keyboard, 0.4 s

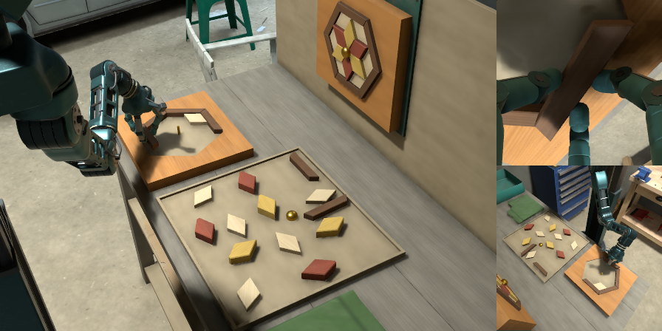R -371 1028 1475, 2 100 1, -87 2 -50, 28, tips 0 -25 152, 18 10 152, -18 11 151. Base. Camera 1098, -4 62 78, 100 6 0

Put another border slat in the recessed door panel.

> a1 f10 s1 x15
